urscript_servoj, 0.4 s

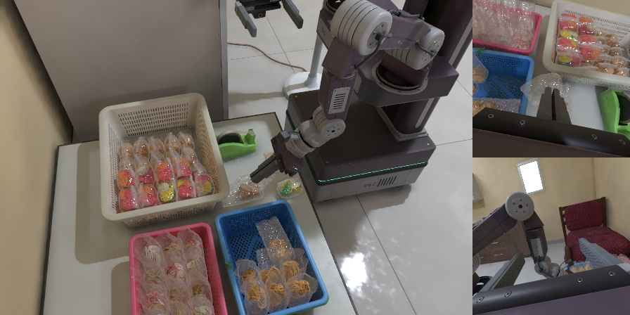R joints -5 31 108 87 88 41, 398 107 508, -11 99 -7, 99 11 1, 110. L joints 25 54 128 153 44 -1, 481 292 159, 66 -4 -75, -6 -100 1, 3. Torso joints 241. Camera 676 904 1025, -14 -62 -77, -98 22 0
servoj([-0.0947, 0.5464, 1.8782, 1.5129, 1.5278, 0.7079]) # right
rq_move(0) # right
servoj([0.4374, 0.9467, 2.2413, 2.6637, 0.7685, -0.0204]) # left
rq_move(248) # left
set_torso([0.241])

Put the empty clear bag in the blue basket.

servoj([0.5227, 1.0140, 1.9870, 2.7374, 0.5986, 0.0786]) # left
rq_move(242) # left
